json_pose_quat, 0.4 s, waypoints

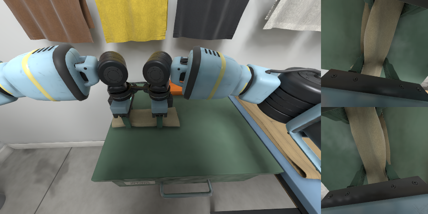R 512 4 817, 0 0 -100, 100 4 0, 50. L 509 121 818, 0 -1 -100, -100 -2 0, 50. Base. Head 0 45. Camera 242 0 1153, 71 0 -71, 0 -100 0
{"right": {"position": [0.512, 0.004, 0.817], "rotation": [0.000, -0.694, -0.720, 0.002], "gripper": 0.050}, "left": {"position": [0.509, 0.121, 0.818], "rotation": [0.001, 0.712, -0.702, 0.003], "gripper": 0.050}, "base": [0.000, 0.000, 0.000], "head": [-0.002, 0.785]}

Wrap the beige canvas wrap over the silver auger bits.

{"right": {"rotation": [0.001, -0.694, -0.720, 0.003], "gripper": 0.040}, "left": {"rotation": [0.002, 0.712, -0.702, 0.003], "gripper": 0.040}, "head": [-0.003, 0.783]}
